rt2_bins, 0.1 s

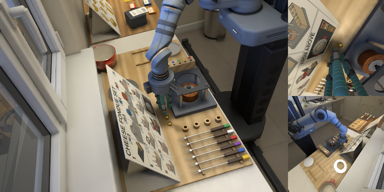R 545 268 843, 0 0 -100, -33 -95 0, 28. Base. Camera 694 929 1662, -7 -68 -73, -96 24 -13

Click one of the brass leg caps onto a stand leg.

0 128 128 124 128 127 122 199 128 128 128
